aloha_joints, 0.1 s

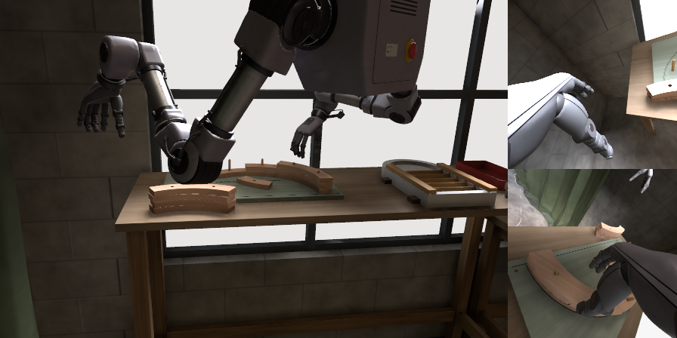R joints 3 46 98 83 -89 -73, 405 -409 123, 0 0 -100, 15 99 0, 70, tips 15 4 124, 24 89 126, 5 89 125, -15 89 122, -37 89 109. L joints 23 15 117 15 -102 7, 529 328 291, 0 0 -100, -100 0 0, 96, tips 15 12 123, 26 -105 124, 5 -106 125, -16 -106 122, -40 -102 103. Torso joints 779. Base. Camera -442 812 493, 65 -70 -29, -73 -68 1
[0.396, 0.257, 2.050, 0.255, -1.785, 0.120, 1.00, 0.015, 0.012, 0.123, 0.026, -0.105, 0.124, 0.005, -0.106, 0.125, -0.016, -0.106, 0.122, -0.040, -0.102, 0.103, 0.061, 0.810, 1.704, 1.442, -1.547, -1.281, 0.72, 0.015, 0.004, 0.124, 0.024, 0.089, 0.126, 0.005, 0.089, 0.125, -0.015, 0.089, 0.122, -0.037, 0.089, 0.109, 0.779, 0.000, 0.000, 0.000]

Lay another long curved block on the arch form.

[0.394, 0.258, 2.051, 0.255, -1.786, 0.121, 1.00, 0.015, 0.012, 0.123, 0.026, -0.105, 0.124, 0.005, -0.106, 0.125, -0.016, -0.106, 0.122, -0.040, -0.102, 0.103, 0.058, 0.811, 1.705, 1.444, -1.545, -1.281, 0.72, 0.015, 0.004, 0.124, 0.025, 0.089, 0.126, 0.005, 0.089, 0.125, -0.014, 0.089, 0.122, -0.037, 0.089, 0.109, 0.779, -0.001, 0.000, 0.010]
